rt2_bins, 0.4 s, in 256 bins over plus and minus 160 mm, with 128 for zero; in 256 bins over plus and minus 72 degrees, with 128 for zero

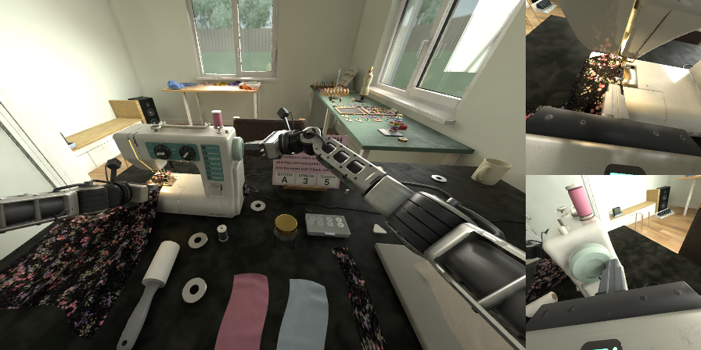R 652 108 230, 33 90 -26, 94 -35 0, 0. L 574 443 94, 87 0 -50, -3 -100 -5, 0. Base. Head 6 34. Camera 128 8 478, 82 8 -57, 10 -99 0

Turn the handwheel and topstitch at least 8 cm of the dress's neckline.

0 125 128 133 128 128 128 254 128 128 128 128 128 128 254 128 128 128 128 128
